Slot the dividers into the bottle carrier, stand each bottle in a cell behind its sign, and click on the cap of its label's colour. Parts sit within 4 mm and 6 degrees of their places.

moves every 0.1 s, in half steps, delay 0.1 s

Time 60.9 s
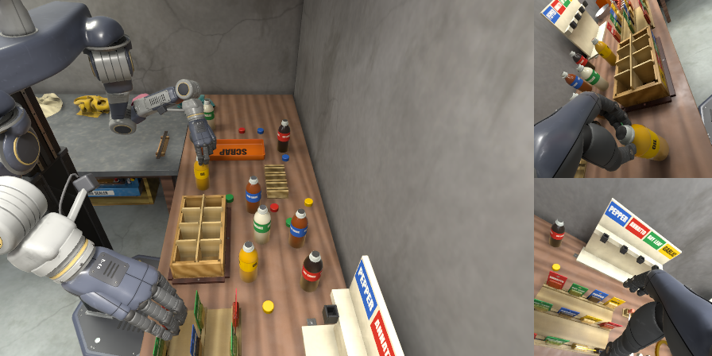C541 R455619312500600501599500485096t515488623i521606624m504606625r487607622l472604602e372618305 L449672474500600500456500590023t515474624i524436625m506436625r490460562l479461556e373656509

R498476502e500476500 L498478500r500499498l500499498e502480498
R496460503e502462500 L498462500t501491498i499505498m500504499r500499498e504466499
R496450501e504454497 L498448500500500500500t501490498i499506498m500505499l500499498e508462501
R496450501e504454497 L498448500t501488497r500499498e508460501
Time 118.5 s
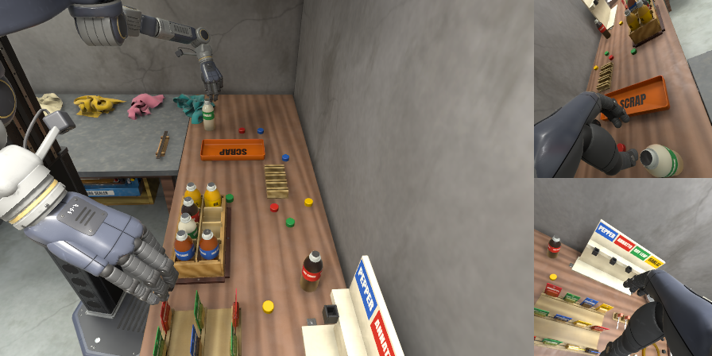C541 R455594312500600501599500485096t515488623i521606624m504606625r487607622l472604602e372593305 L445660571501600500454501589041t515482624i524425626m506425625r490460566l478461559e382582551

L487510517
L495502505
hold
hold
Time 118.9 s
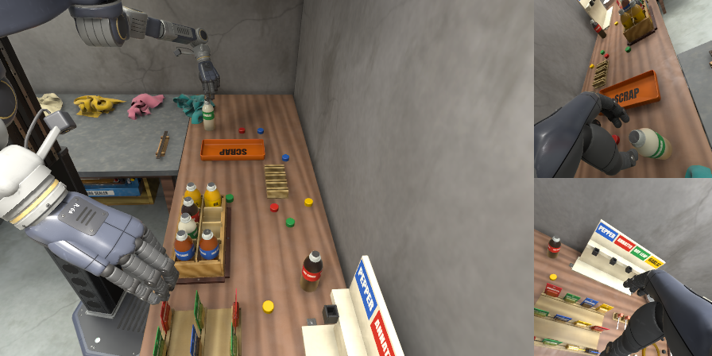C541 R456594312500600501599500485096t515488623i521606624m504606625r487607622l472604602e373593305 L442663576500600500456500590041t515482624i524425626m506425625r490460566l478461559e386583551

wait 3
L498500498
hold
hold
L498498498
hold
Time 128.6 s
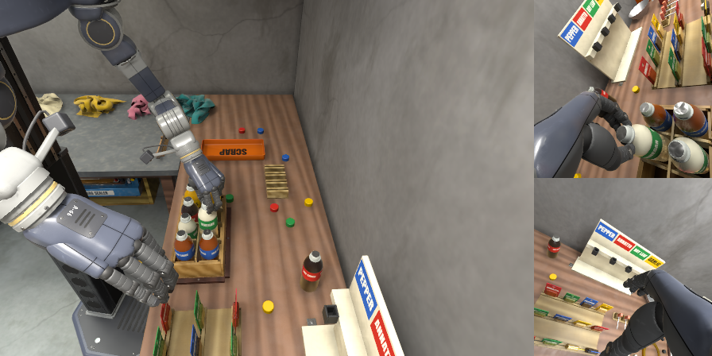C541 R456594312500600501599500485096t515488623i521606624m504606625r487607622l472604602e372593305 L465658403507600499432506573020t514473624i524437626m505439625r490457556l478458551e419634493

L494546503t501497499i500503499m500501499e476508500
L496528503t500501500i500499500m500499500
L498512502t500502500i500498500m500497500
L498504502t500503500i500497500m500496500
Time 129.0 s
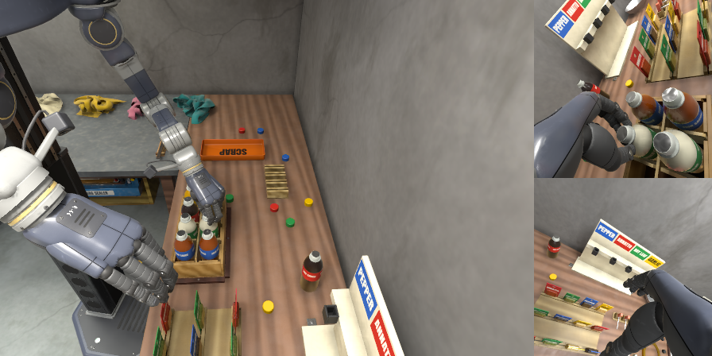C541 R455594312500600501599500485096t515488623i521606624m504606625r487607622l472604602e372593305 L465669403508600499432506573022t514474624i524436626m505439625r490457556l478458551e412636493

Lt500504500i500496500m500496500
Lt501508500i499491499m500491500r500502504l501502502
Lt501504500r500501504l501503503
Lt501501500i500496500m501495500r500502507l500501504
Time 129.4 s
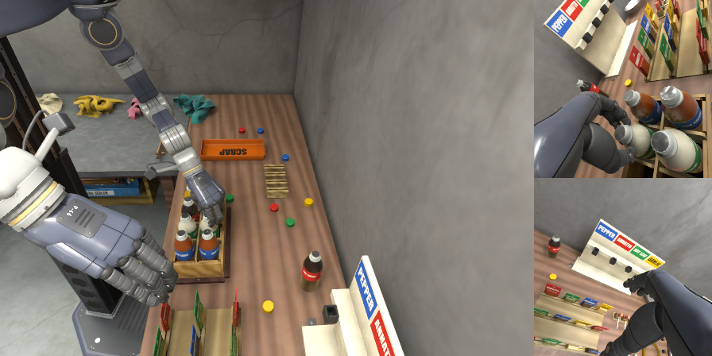C541 R455594312500600501599500485096t515488623i521606624m504606625r487607622l472604602e372593305 L465670403507600499432506573032t514479624i524431625m506432625r490458557l478459552e412636493

Ll500501504
Rr500499500 Lr500500503
Ri501500500m501500500r500480501l501492504 Lr500500502l501500502
Ri502500500m502500500r501448487l503463506 Lr500500502l501500502
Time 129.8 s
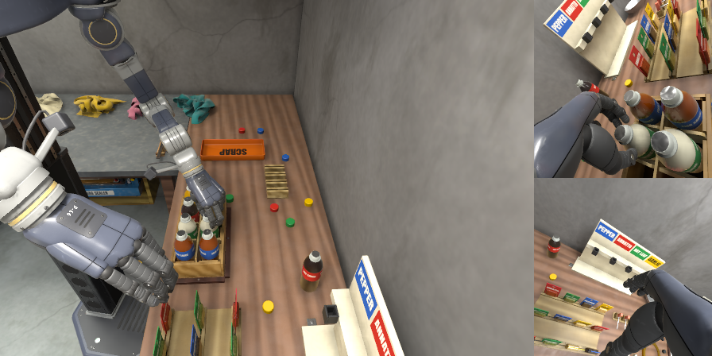C541 R455594312500600501599500485096t515488623i521606624m504606625r487606622l472604602e372593305 L465670403507600499432506573038t515480624i524426625m506427625r490460563l478461557e412636493

Ri502500500r502439457l507440486 Lr500500502
Rr502461448l506449460 Ll500500502
Rr502488463l506477456
Rr501499489l501496476
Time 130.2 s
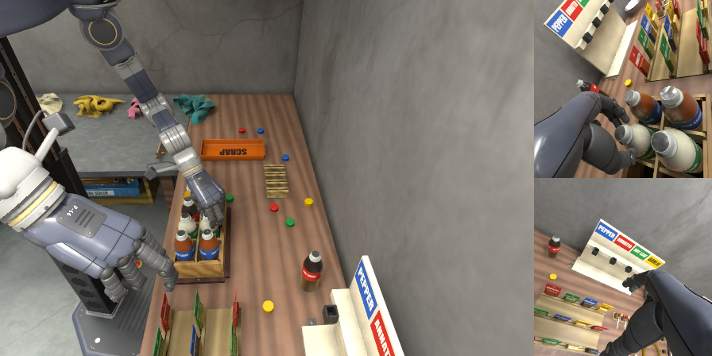C541 R455594312500600501599500485096t515488623i523605624m506606625r489541582l479542588e372593305 L465670403508600499432506573038t515480624i524427625m506427625r490459566l479461559e412636493

Rr500500498l500500492
R499500504t500504501i500493501m500496500r500501497l500501495 L498496502
R510504512t500512501i500485501m500488500 L498484502
R524512522500498500500t500511501i500486500m500488500r500500498 L499468506
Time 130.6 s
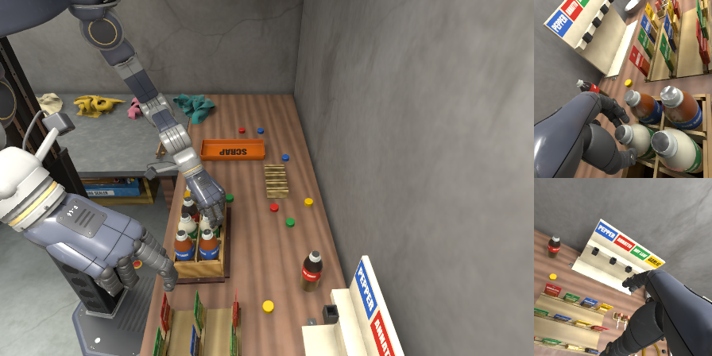C541 R455594312500600501599500485096t515489623i523603625m506605625r490540568l479539562e372593305 L465669403508600499432506573038t515480624i524427625m506427625r490459566l478461560e412636493

R543524537500494500500t500513500i501489500m500488500 L502454522500498500500
R560534550500494500500t500512500i501488500m500488500 L506444542500498502500
R570538558498494498500t500513500i500488500m501488500 L511448569500496502500
R575540561498492498500t500512500i500494500m501488500e557506510 L515460589500496502500e468498536
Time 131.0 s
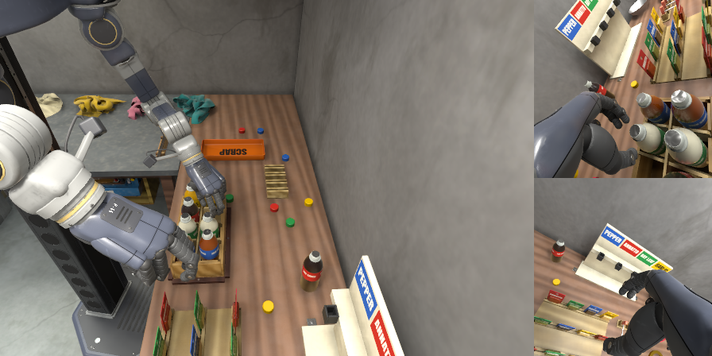C541 R465599319499600501599501488066t515505624i524585625m506589625r490540566l479539560e380595306 L466660407507600499431505572038t515480624i524427625m506427625r490459566l478461560e413635495

R575542561500492500500t500504500i500495500m500495500e559504511 L514466597500496502500t500499500e467496543
R575542561500494498500t500503500m500495500e562506517 L515470601500496502500
R576542559500494498500t500503500 L514472599501496504500
R576540559500494498500t499500500m500499500 L516474599501496504500
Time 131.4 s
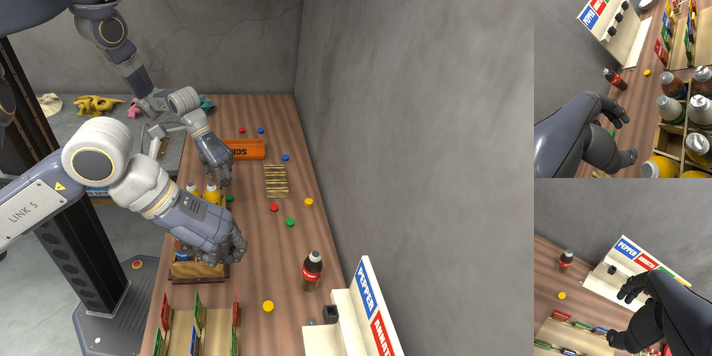C541 R482609332499600500600501493047t515515624i524576625m506578625r490540566l479539560e393596309 L469652428506600499429505570037t515479624i524427625m506427625r490459566l478461560e405634503

R576542561500492498500t500506499i500497499m500497499r500500499l500500499 L517474601500496502500
R575542561500492498500t500502500i499500500m500499500r499500500l500499500 L517474601500496502500
R574542559500494498500t500504500i500498500m500497500r500500499l501500500 L514472599501496504500
R576540559500494498500t500499500i500501500m500501500r500500501e563494535 L516472599501496504500
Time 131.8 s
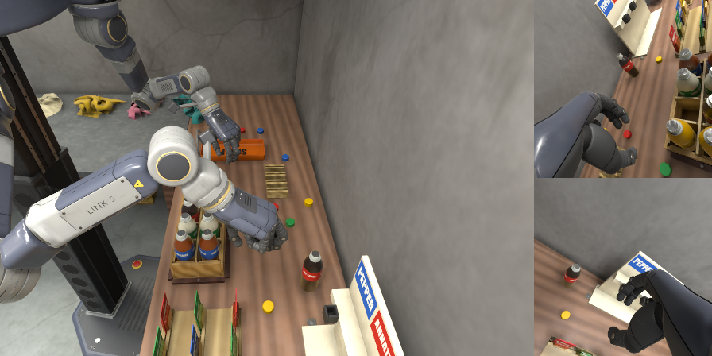C541 R500619345499600500600501499040t515519624i524574625m506575625r490540566l478539559e408598315 L473646449504600500426504568037t515479624i524427625m506427625r490459566l478461560e400631513

R576542559500492498500i500501500m500501500 L516474599500496502500
R576540557500492498500 L516474597500496502500
R576540557500494498500 L516472597500496502500
R576540557500494498500 L516472597500496502500e500468543
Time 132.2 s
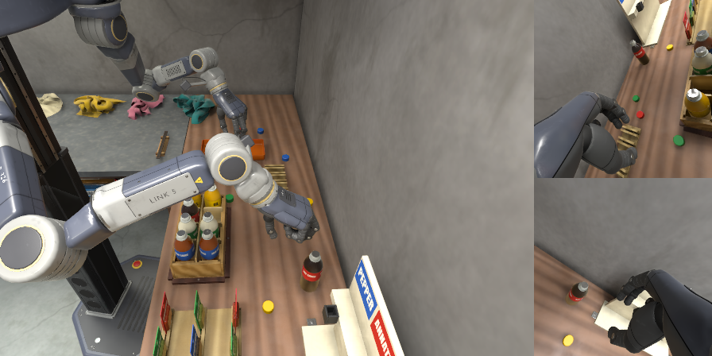C541 R517628358499600500600501505042t515519624i523575625m507575625r490540566l479539559e422597324 L477640471502600500424502565037t515479624i524427625m506427625r490459566l478461560e398626521

R571538556500494498500 L515474591500496502500
R564534549500494498500 L513476583500496502500
R549526536502496498500 L507482562
R533516522502498498500 L503488538500498502500
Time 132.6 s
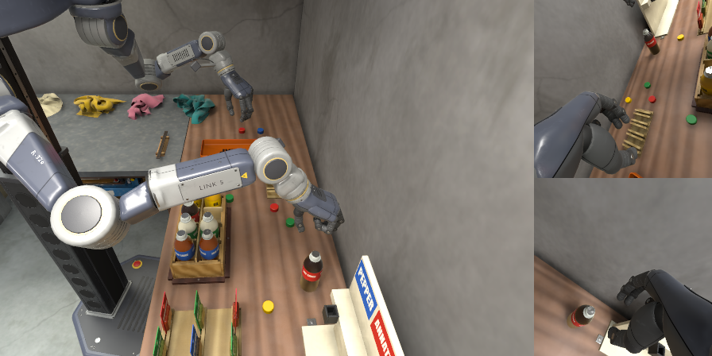C541 R533637370499600499600501510042t515518624i523575625m507575625r490540566l479539559e435594337 L481635491501600500423501563037t515479624i524427625m506427625r490459566l478461560e397620529

R514504508 L501494516
hold
R497498496
hold
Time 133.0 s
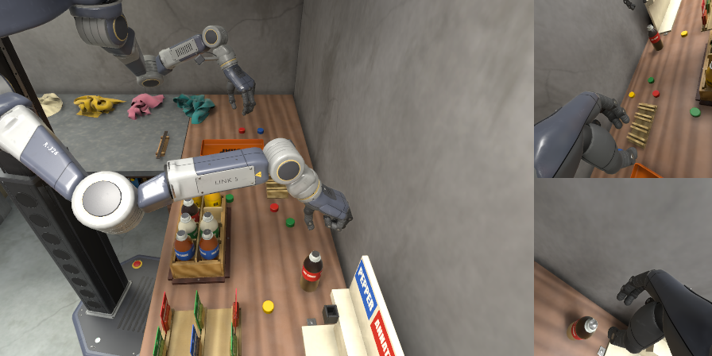C541 R538640373500600500599500511042t515518624i523575625m507575625r490540566l479539559e438593342 L482633496500600499422500563037t515479624i524427625m506427625r490459566l478461560e398618531

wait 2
R496498499
L497500496
R495496497
hold
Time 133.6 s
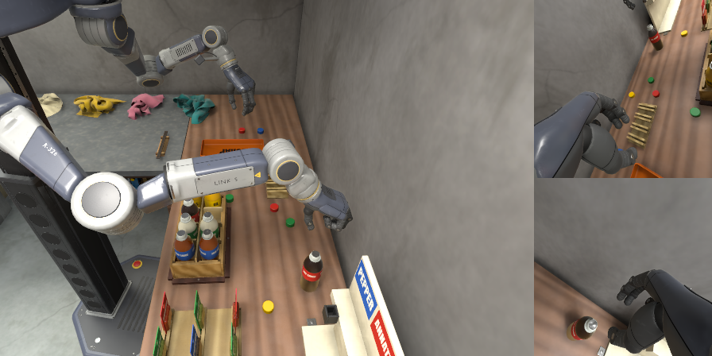C541 R538640373500600500599500511042t515518624i523575625m507575625r490540566l479539559e438594342 L482634496500600500422500563037t515479624i524427625m506427625r490459566l478461560e398619531

hold
hold
R498504500 L498502498
R496514499e502508500 L498514498e500512502
R496530499e502524500 L498530498e500528502
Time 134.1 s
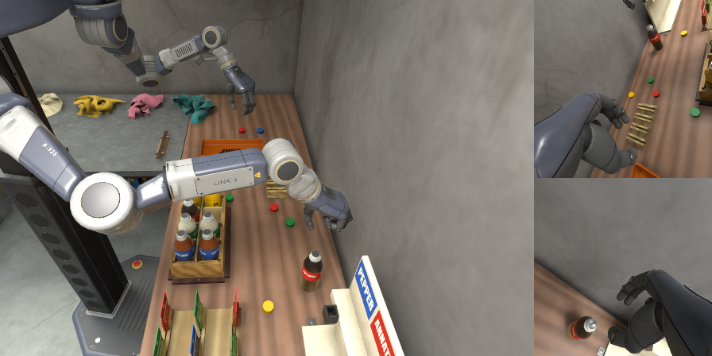C541 R538640373500600500599500511042t515518624i523575625m507575625r490540566l479539559e438594342 L482634496500600500422500563037t515479624i524427625m506427625r490459566l478461560e398619531

R498542498e503538504 L498542500e500540500
R498548500e501542506 L498546500e500544498
R498544498e501542504 L498544498e500542498
R496536499e502538502 L498538498e502538500
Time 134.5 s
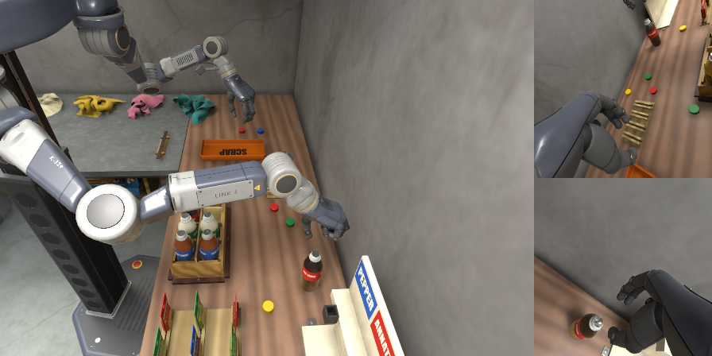C541 R538649373500600500599500511042t515518624i523575625m507575625r490540566l479539559e438601342 L482643496500600500422500563037t515479624i524427625m506427625r490459566l478461560e397627530

R496534499e502536502 L496534499e502538502
R498536498e503538504 L496536499e502538502
R498538498e503540504 L498538498e502538502
R498532500e502536502 L500532498e507536505
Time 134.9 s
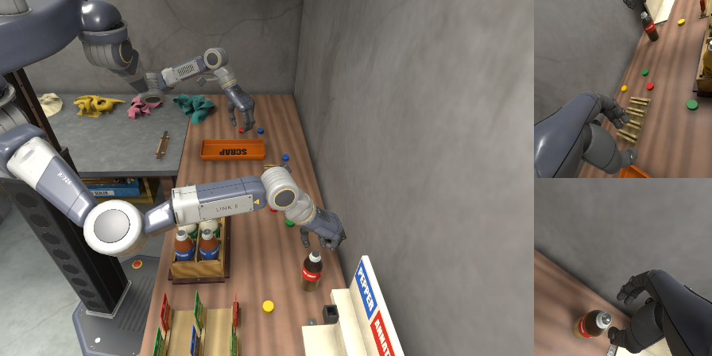C541 R537658373500600500599500511042t515518624i523575625m507575625r490540566l479539559e438610342 L482652496500600500422500563037t515479624i524427625m506427625r490459566l478461560e397635530

R498516500e504524499 L498516498e509524506
R498502498
hold
hold
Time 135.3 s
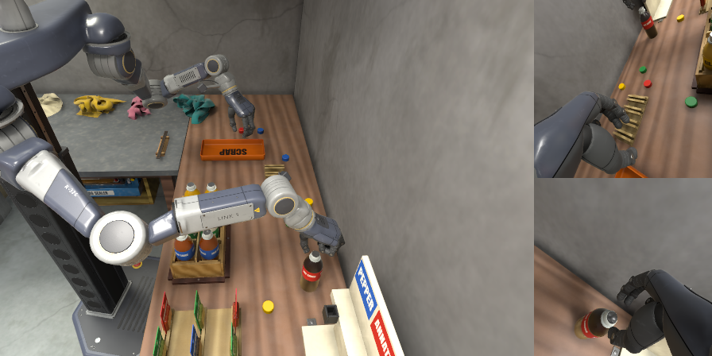C541 R538662373500600500599500511042t515518624i523575625m507575625r490540566l479539559e438615342 L482656496500600500422500563037t515479624i524427625m506427625r490459566l478461560e398641531

hold
R498502498
R498510500500498500500
R496522501t500504500i500496500m500496500
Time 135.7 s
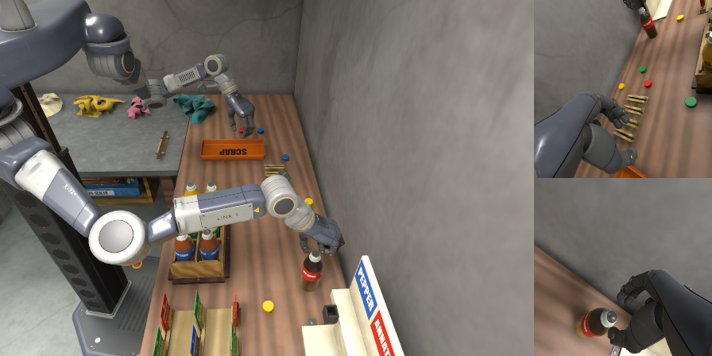C541 R538662373500600500599500511042t515518624i523575625m507575625r490540566l479539559e438615342 L482656496500600500422500563037t515479624i524427625m506427625r490459566l478461560e398641531

R496532499t500505500m500495500
R497536496i500496500m500495500
R498532498t500504500i500496500m500495500
R498522500t500503500i500496500m500495500
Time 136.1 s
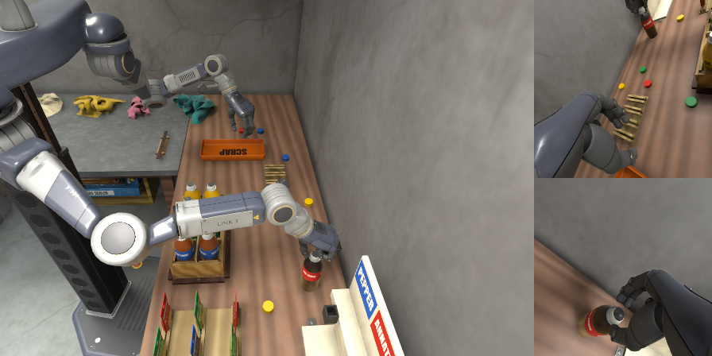C541 R537669373500600500599500511033t515523624i523571625m506571625r490540566l479539559e437618343 L482656496500600500422500563037t515479624i524427625m506427625r490459566l478461560e398641531

R498510498t500503500i500496500m500495500
Rt500499500i500496500m500495500
Rt500498500i500496500m500495500
Ri500496500m500495500
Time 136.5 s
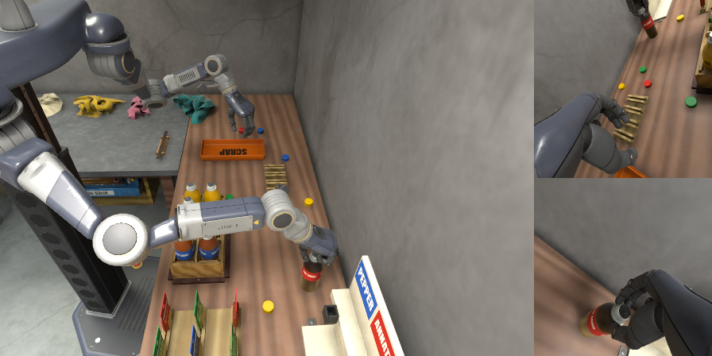C541 R538672372500600500599500511026t515525624i523566625m506565625r490540566l479539559e437619344 L482656496500600500422500563037t515479624i524427625m506427625r490459566l478461560e398641531

R496500501i500495500m500501500
Ri500495500
Rt500502500i500500499m500498500
Rt501508499i500498499m500495499r500500498l500500499
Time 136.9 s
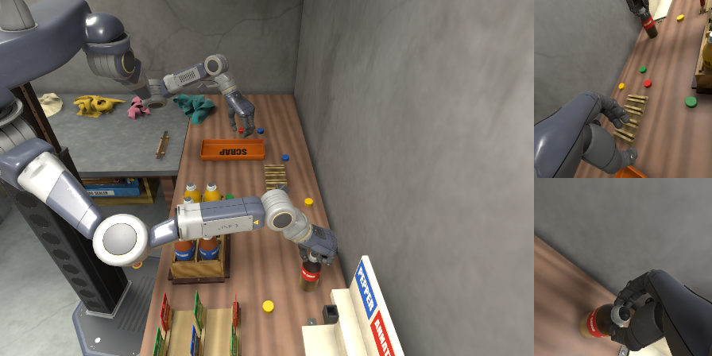C541 R537672373500600500599500511025t515522624i524562626m506563625r490540566l479539559e437619344 L482656496500600500422500563037t515479624i524427625m506427625r490459566l478461560e398641531

Rt501510498m500494498r500500497l500500497
Rt501510498i499496499r500500497
R498496500t500510498i499496499m499494498r500500497l501500497
R495484505500498500500m499493497r500500497
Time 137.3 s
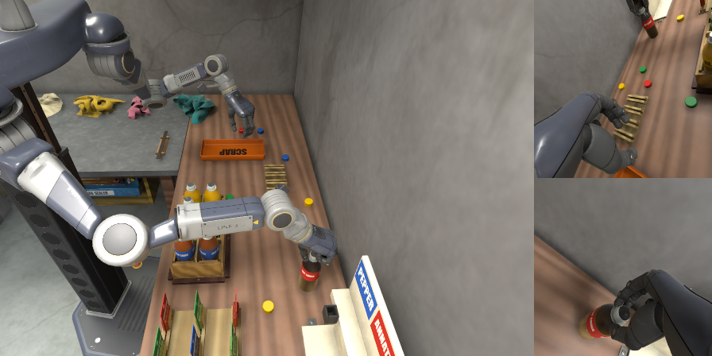C541 R537672373500600500599500511023t515524624i524562625m507562626r490540564l479539557e437619344 L482656496500600500422500563037t515479624i524427625m506427625r490459566l478461560e398641531

R488470514500496500500r500500497l500500498
R475460539500494498500t501511498i499494498r500500497l500500498
R460458567500490498500t501512497l500500498
R450462583500486498500t501514497i499493498m500493497r500501497l500501498e499498496
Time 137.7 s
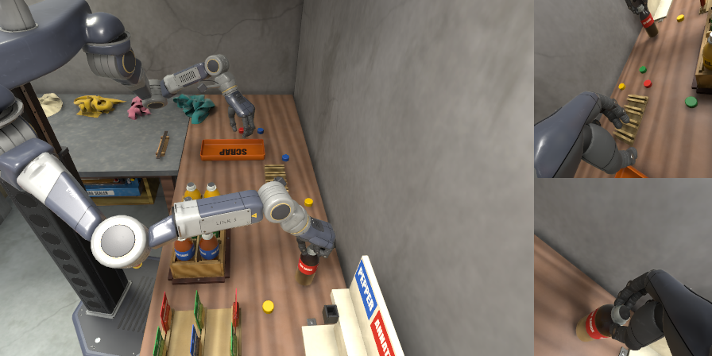C541 R535667377501600500599499514022t515525624i524562625m506561625r490540560l479540554e436619342 L482656496500600500422500563037t515479624i524427625m506427625r490459566l478461560e398641531

R447466589500484498500l500501498
R445468588500484500500t501513497
R441470586500486500500r500501499l500501499
R431468578500486498500
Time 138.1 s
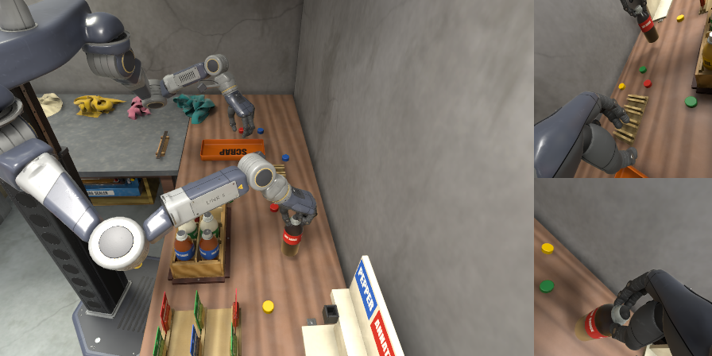C541 R524660396502600499597498525021t515525624i524561625m506561625r490540557l478541552e436620342 L482656496500600500422500563037t515479624i524427625m506427625r490459566l478461560e398641531

R421468570500484498500e498502498
R413468555500486498500r499501499e494502491
R406468544498486498500e492504487
R400470531498484500500e487506484
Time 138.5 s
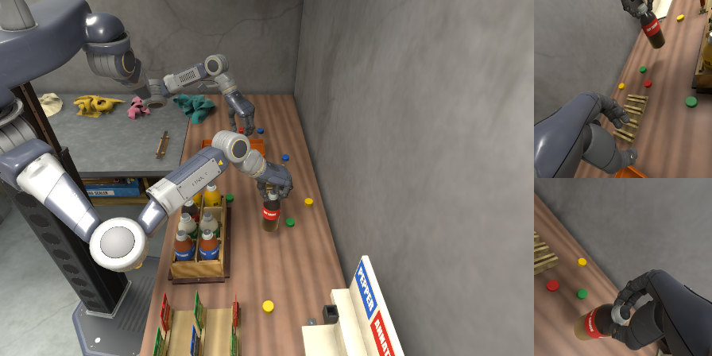C541 R508653412504600499593496536021t515525624i524561625m506561625r490541557l478541551e435621342 L482656496500600500422500563037t515479624i524427625m506427625r490459566l478461560e398641531

R396470519500484500500e482508479
R394470510500486500500e479508475
R393470504498486500500e481506477
R398472501498486500500e484504481
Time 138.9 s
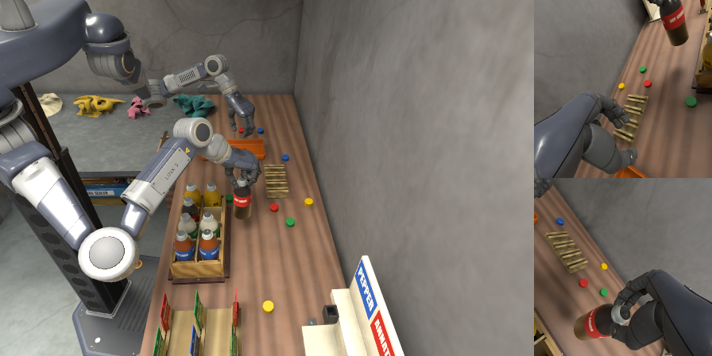C541 R486647418506600499589495546021t515525624i524561625m506561625r490542556l478541551e431623337 L482656496500600500422500563037t515479624i524427625m506427625r490459566l478461560e398641531

R406476499498486500500e487502484
R429482499498490500500e494498489
R453488501500494500500
R476492500
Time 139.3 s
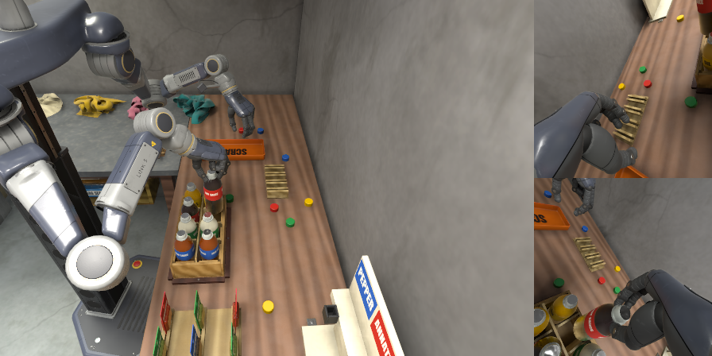C541 R467642418507600498584495554021t515525624i524561625m506561625r490542556l478541551e428624334 L482656496500600500422500563037t515479624i524427625m506427625r490459566l478461560e398641531

hold
hold
hold
R500510498
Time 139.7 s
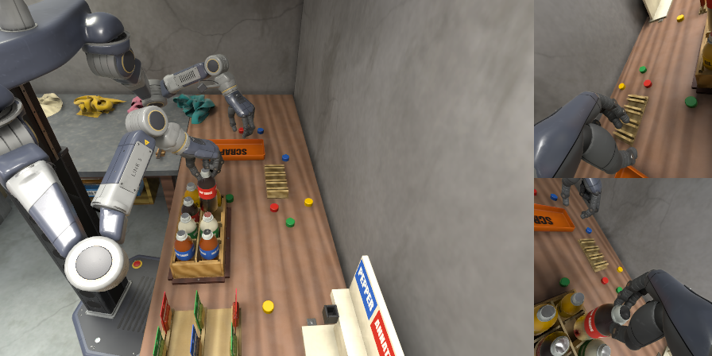C541 R464641418507600498583495555021t515525624i524561625m506561625r490542556l478541551e428624334 L482656496500600500422500563037t515479624i524427625m506427625r490459566l478461560e398641531

R500522500500498498500
R500530500
R498534498
R496536499
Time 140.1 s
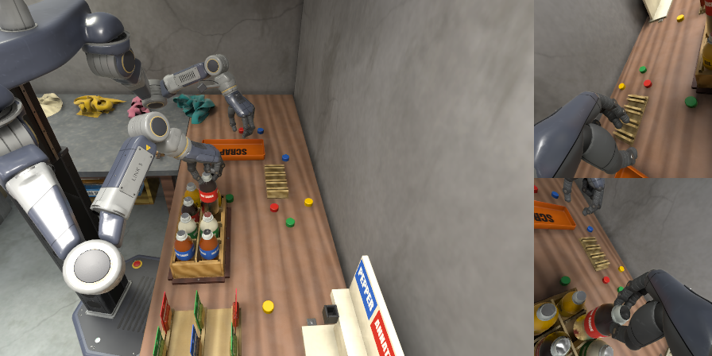C541 R464645418508600498583495556021t515525624i524561625m506561625r490542556l478541551e426626333 L482656496500600500422500563037t515479624i524427625m506427625r490459566l478461560e398641531

R496536499
R496546499e474520493
R496558499e468524492
R496562499e466526494
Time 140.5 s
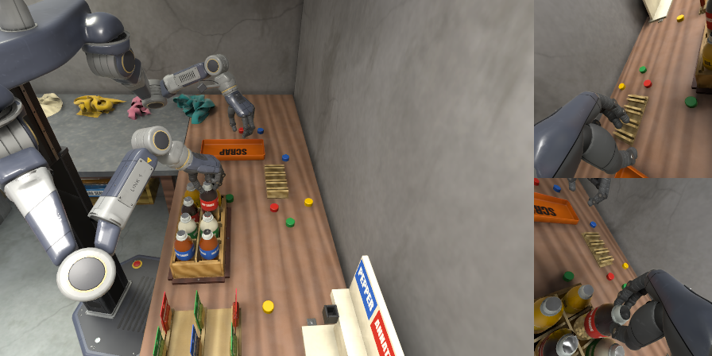C541 R464655418508600498583495556021t515525624i524561625m506561625r490542556l478541551e420631332 L482656496500600500422500563037t515479624i524427625m506427625r490459566l478461560e398641531

R496560499t500510498i499495498m500495498r500501500e469524496
R496546499t500503499i500498499m500498499e477518498
R496530499t500499500i500501500m500501500r500499500e486512499
R498514498t500498500i500502500m500502500r500499500
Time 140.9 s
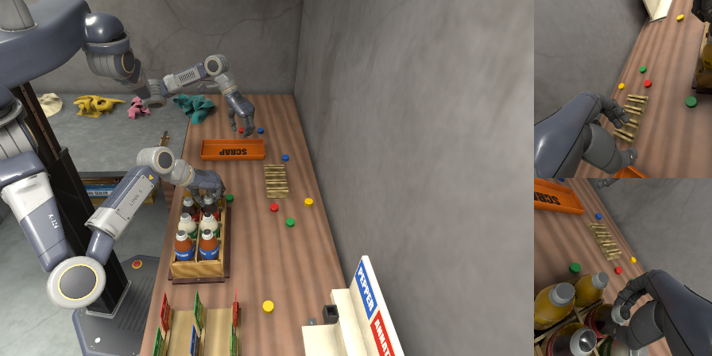C541 R463668418508600498583495556022t515525624i524562625m506561625r490542556l478541551e414636332 L482656496500600500422500563037t515479624i524427625m506427625r490459566l478461560e398641531

R498504498t500497500i500504500m500503500
Rt500496500i500504500m500504500
Rt500495500i500511500m500511500r500499504l500499501
Rt500499500i499511500l501498505
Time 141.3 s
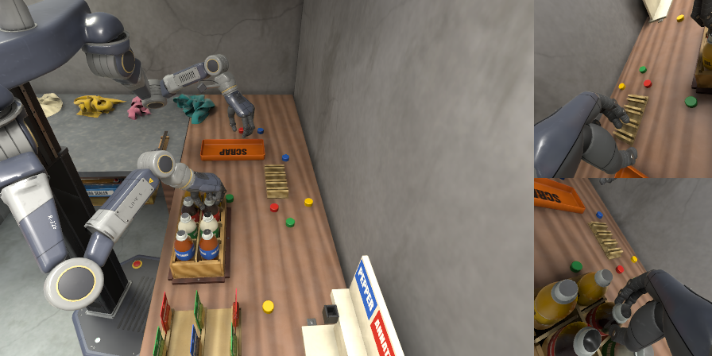C541 R464670419508600498583494556029t515521624i524565625m506565625r490541556l478541551e413637331 L482656496500600500422500563037t515479624i524427625m506427625r490459566l478461560e398641531

Ri499507500m500505500r500499507l500499504
R498496498i500501500
R498482500i500498500r500500504l500500502
R500462498
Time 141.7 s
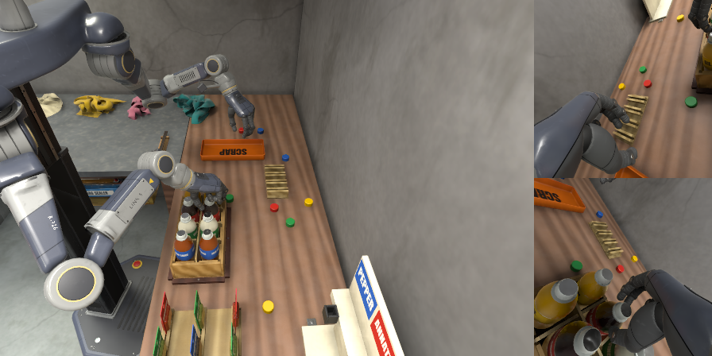C541 R464670418508600498583495556039t515520624i523575625m506574625r490540563l478540556e413637331 L482656496500600500422500563037t515479624i524427625m506427625r490459566l478461560e398641531

R507438493500498500500r500500502
R521426482500494502500t500498500i500502500m500502500r500500501l500500502
R546454463500488502500e515458473
R571496444500486502500m500502500e495466464
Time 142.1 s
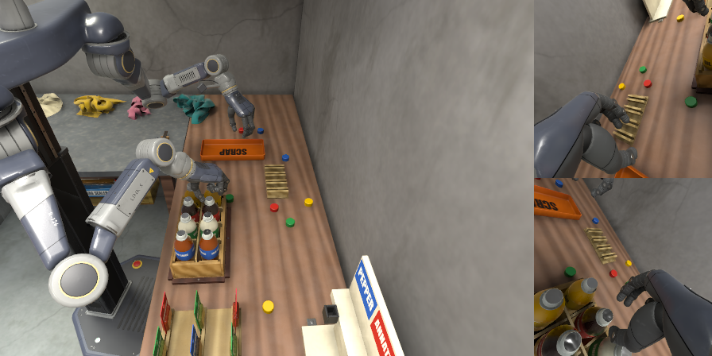C541 R466658417507600499582495558039t515520624i523574625m506574625r490540566l478540558e418632331 L482656496500600500422500563037t515479624i524427625m506427625r490459566l478461560e398641531

R578528437500488502500l501500501
R576546437500488502500
R569554434500488502500
R564556431500488502500
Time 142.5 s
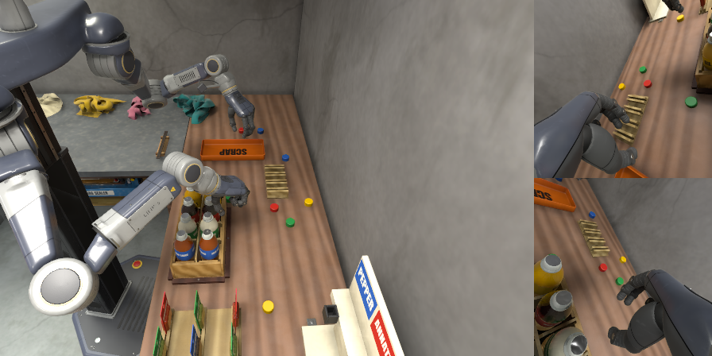C541 R482662404505600499575497566042t515518624i523575625m506576625r490540566l479540559e416627325 L482656496500600500422500563037t515479624i524427625m506427625r490459566l478461560e398641531

R557556426498486502500
R551556423498486502500
R546556418500486500500
R539556415500486500500e503502504
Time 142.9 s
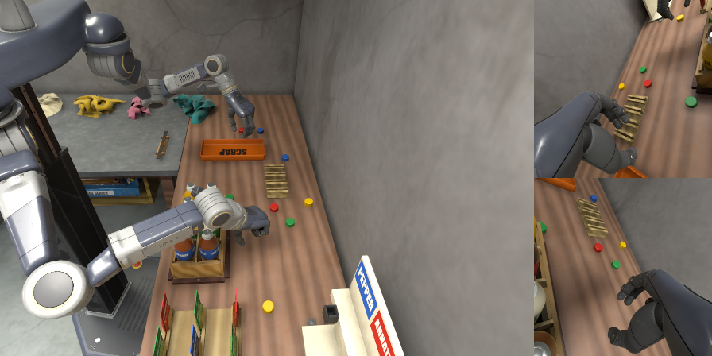C541 R496675388502600499569499573042t515518624i523575625m506576625r490540566l479540559e415627324 L482656496500600500422500563037t515479624i524427625m506427625r490459566l478461560e398641531

R535556412500488502500
R530554411500488502500
R525552416498486500500
R522548421498488500500
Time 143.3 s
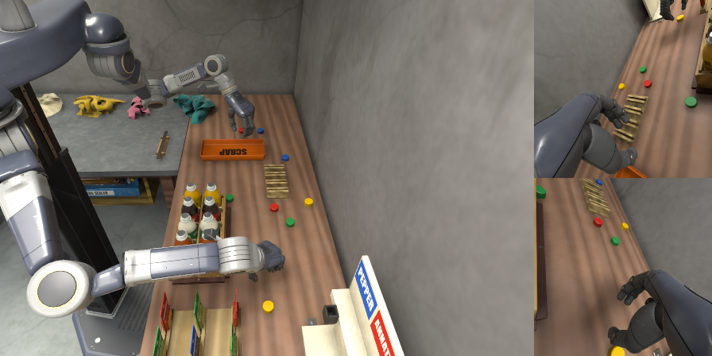C541 R504687369501600501561499579042t515518624i523575625m506576625r490540566l479540559e416628325 L482656496500600500422500563037t515479624i524427625m506427625r490459566l478461560e398641531

R517536438500490502500
R511522459500494500500
R505510481
hold
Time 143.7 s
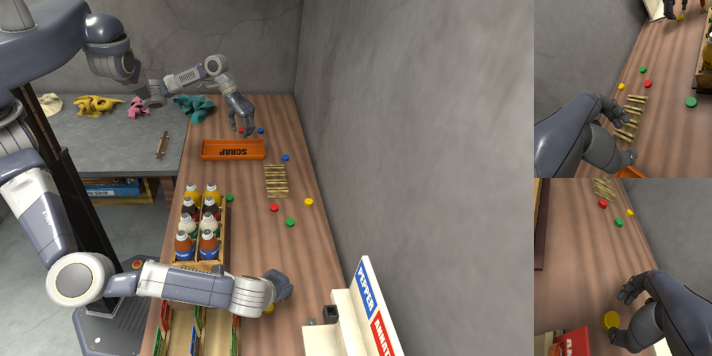C541 R508696356500600501555499583042t515518624i523575625m506576625r490540566l479540559e421628330 L482656496500600500422500563037t515479624i524427625m506427625r490459566l478461560e398641531

hold
R498512498498500500500
R498526498t500504500i500497500m500496500
R496528501i500496500m500495500
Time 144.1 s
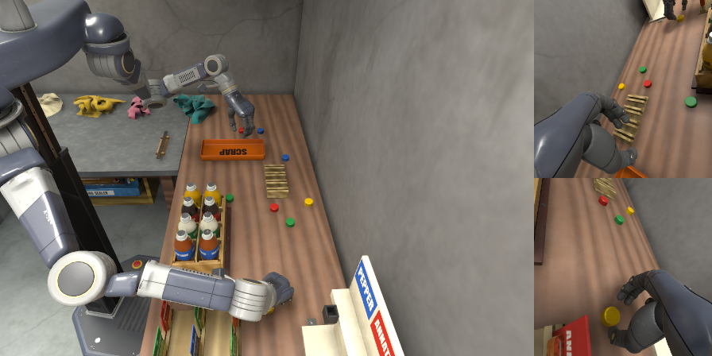C541 R508697355500600500555500583042t515518624i523575625m506576625r490540566l479540559e422628331 L482656496500600500422500563037t515479624i524427625m506427625r490459566l478461560e398641531

R496524501t500504500i500496500m500495500
R498514500t500504500i500496500m500495500
R498504500i500496500m500495500
Rt500503500i500496500m500495500
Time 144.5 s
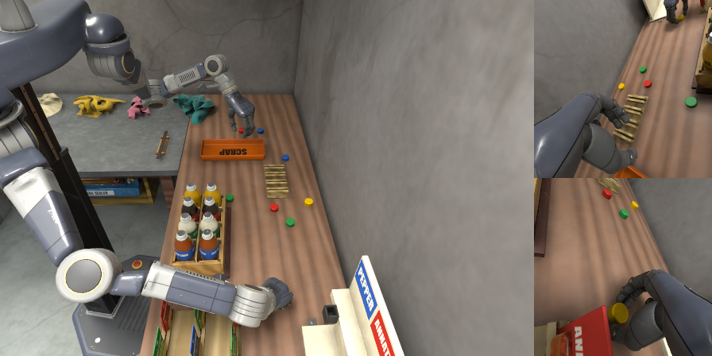C541 R508703355500600500555500583032t515523624i523571625m506570625r490540566l479540559e423630333 L482656496500600500422500563037t515479624i524427625m506427625r490459566l478461560e398641531

Rt500503500i500496500m500495500
Rt500504500i500496500m500495500
Rt500501500i500501500m500499500
Rt501506499i500499500m500498499r500500499
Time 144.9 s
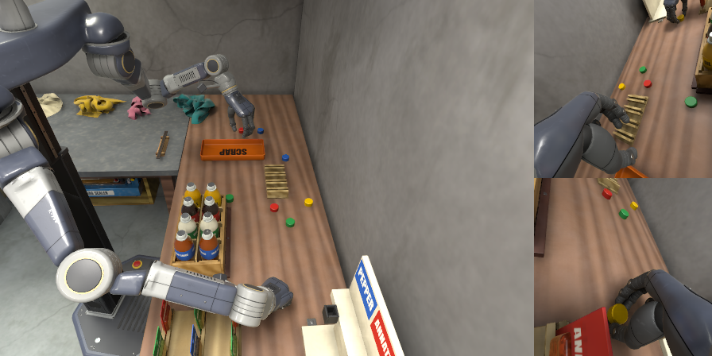C541 R508702355500600500555500583026t515525625i524566625m506564626r490540566l479540559e423630333 L482656496500600500422500563037t515479624i524427625m506427625r490459566l478461560e398641531

Rt501512497i499496499m500495498r500500497l500500497
R498496498t501514496i499493498m500493497
R498484498r500500497e502488491
R498466500t501513497i499492498m499491497r500500497l501501498
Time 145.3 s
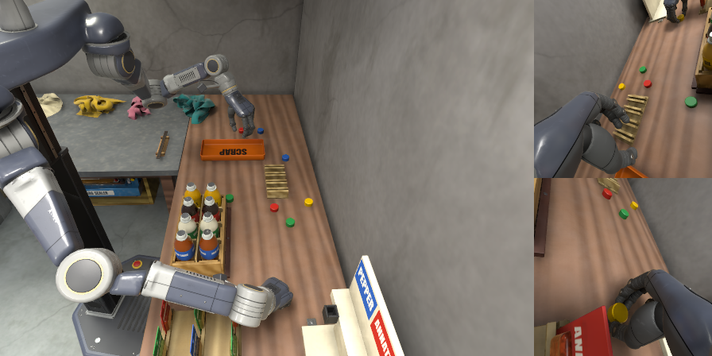C541 R508702355500600500555500583024t515527624i523567625m507565625r490540563l479540557e423630333 L482656496500600500422500563037t515479624i524427625m506427625r490459566l478461560e398641531

R496440503500502500500m499492497l501501498
R495418505t501514497r500500497l501501498
R490406510500504500500l500500498
R481404520500504500500r500501497l500500498e481472463
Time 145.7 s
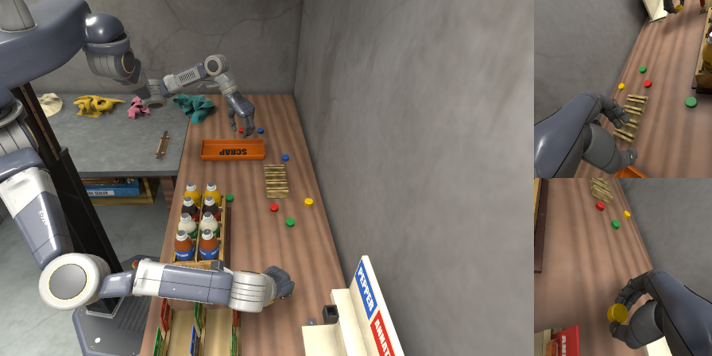C541 R508688355500600499556500583023t515526624i523566625m506564625r490540560l479541554e420626327 L482656496500600500422500563037t515479624i524427625m506427625r490459566l478461560e398641531

R470408534500504500500e479472463
R460418546502504500500r500501498l500501498e478478470
R452436560502504502500
R446450569500504502500
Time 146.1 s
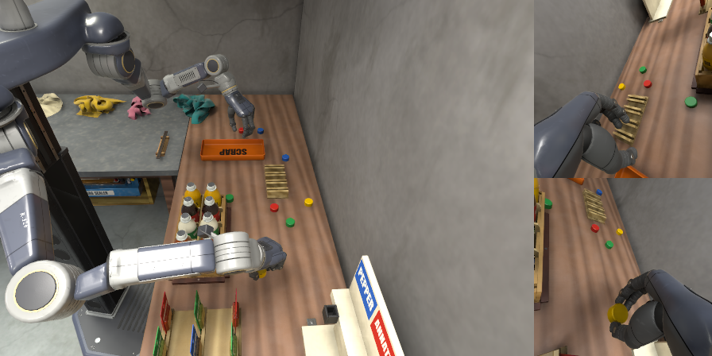C541 R501669364501600500559500581023t515526624i523566625m506564625r490541557l478541552e415621319 L482656496500600500422500563037t515479624i524427625m506427625r490459566l478461560e398641531

R439466576500504500500t500514496r500501499
R435476579500504500500
R436482581502504502500e493502495
R436482581502504500500r499502499
